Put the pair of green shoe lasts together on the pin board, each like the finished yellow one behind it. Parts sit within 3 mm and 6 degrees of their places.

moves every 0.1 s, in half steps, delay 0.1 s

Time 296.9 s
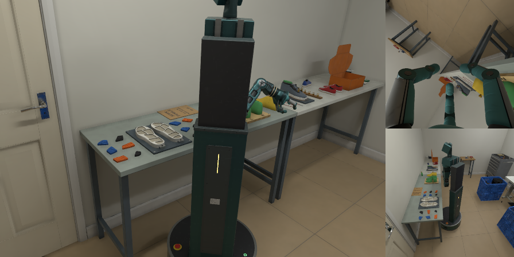C524 R653648660569564533445518581048t500468652i528516652m472516653e561650619

B478502419
B478502421
B480502424
B481502428
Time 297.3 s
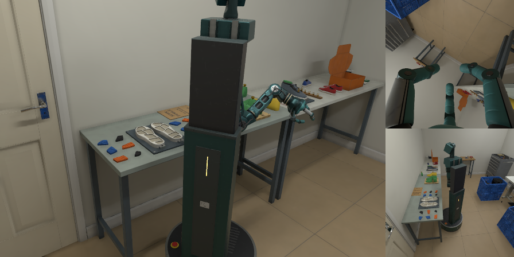C524 R664649622575564515466518592048t500468652i528516652m472516653e564650605

B482502433
R499500502 B483502438
B485501443
B487501449
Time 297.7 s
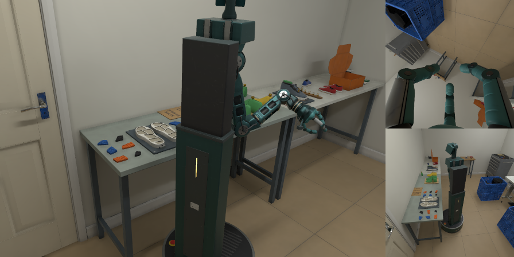C524 R666648590576564500484518597048t500468652i528516652m472516653e565650593

B488501455
R501500502 B490501461
R501500502 B492501468
B494501475
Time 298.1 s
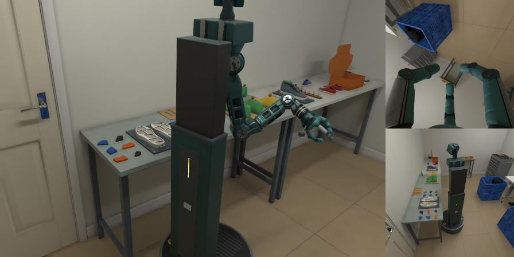C524 R664648570576564491497518598048t500468652i528516652m472516653e564650586

B495501483
R501500504 B498501491
B501501497
B508501499
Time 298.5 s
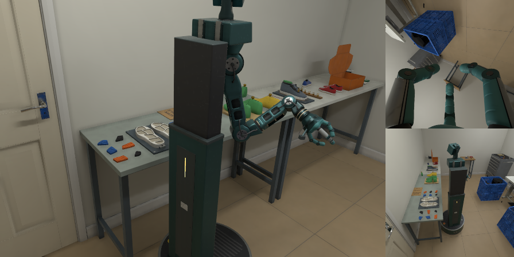C524 R663648563576564488501518598048t500468652i528516652m472516653e564650584

B517501499
B526501497
B534500493
R503502503 B542500492
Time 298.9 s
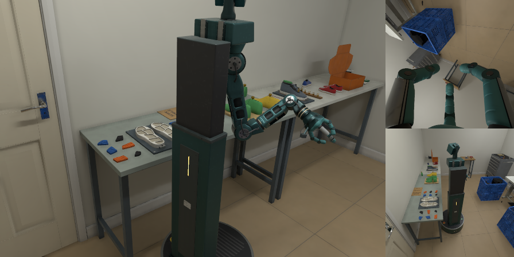C524 R668648570576564489500518598048t500468652i528516652m472516653e571650592

B549500493
B555500494
B560499494
B565499494
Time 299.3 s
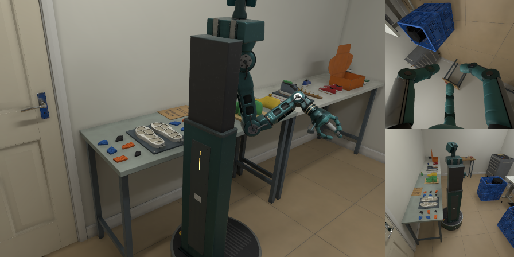C524 R683648585576564488500518598048t500468652i528516652m472516653e587650607

B569499495
B571499496
B572499497
B573499497
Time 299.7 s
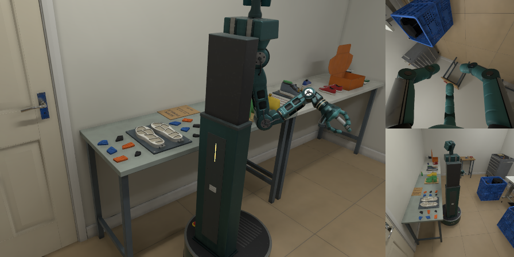C524 R704649604575564487501518598048t500468652i528516652m472516653e608650628

B572499498
B569499499
B566499500
B562499500
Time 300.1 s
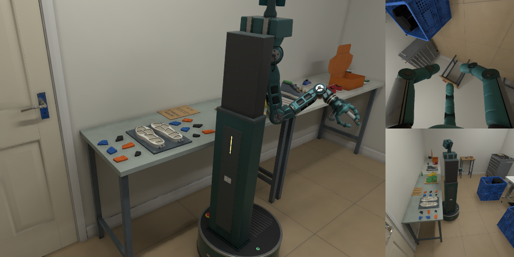C524 R728649627575564487502518598048t500468652i528516652m472516653e629650648

B557499500
B551499501
B545499501
B537499502
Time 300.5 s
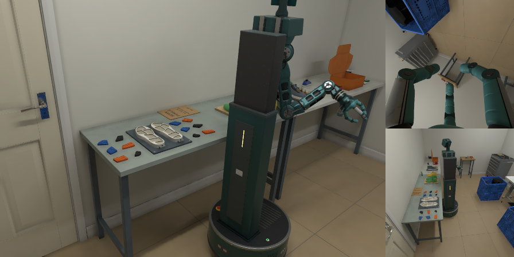C524 R742649640575564486502518598048t500468652i528516652m472516653e645650664

B528499502
B520500502
B511500502
B505499504
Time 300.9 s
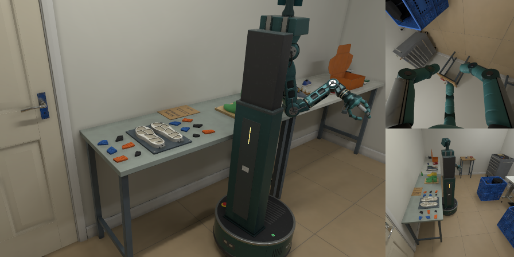C524 R751649649575565487502518598048t500468652i528516652m472516653e652650670

B507500513
B516500528
B526500544
R505504511 B533501558
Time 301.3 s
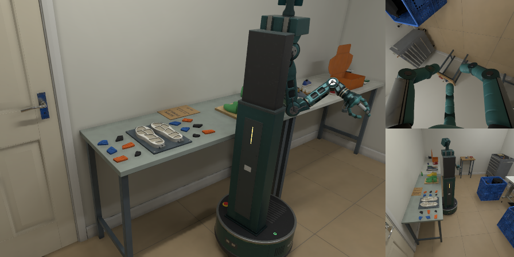C524 R754648661576564492495518598048t500468652i528516652m472516653e655650677

R505502511498498501500 B538502570
B541503575
B541503575
B539503571
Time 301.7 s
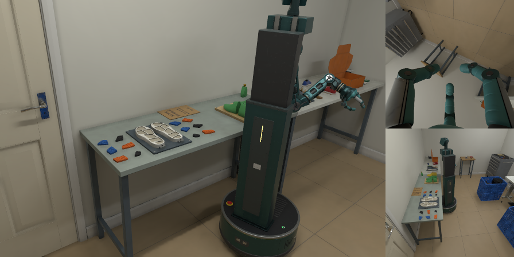C524 R761648697576564506477518596048t500468652i528516652m472516653e660650696

B535502564
B530502553
B523501540
B513501523
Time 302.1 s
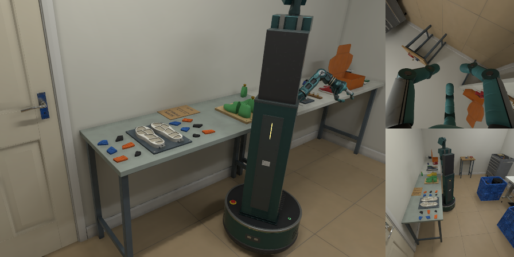C524 R761649733574564519460519590048t500468652i528516652m472516653e662650712

R498498492
R499498490
hold
hold
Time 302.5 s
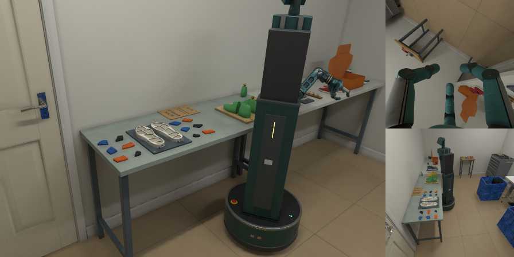C524 R760648737574564521458518589048t500468652i528516652m472516653e662650713

hold
R501502504500502500500
hold
hold
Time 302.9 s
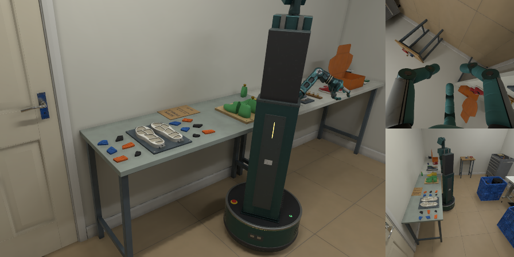C524 R760649737574564521459518589048t500468652i528516652m472516653e662650714

R470500519499492504500
R440500543496484507500
R410500563494476508500
R397498573498472507500
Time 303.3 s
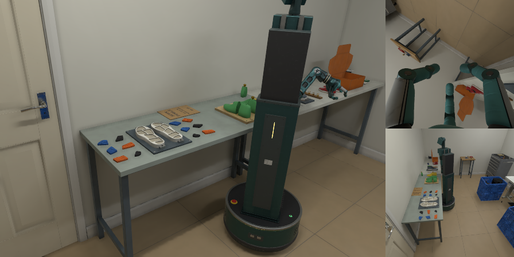C524 R752649743570567525452518586048t500468652i528516652m472516653e657651713

R387498576502468501500
R383500577505466496500
R384502579510464497500
R385502581510464499500
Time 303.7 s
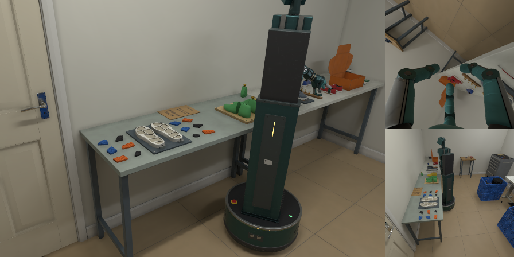C524 R728648759563567541434518573048t500468652i528516652m472516653e646652706

R385500581509464503500
R385500581508462506500
R385500583508462506500
R385502581507462508500
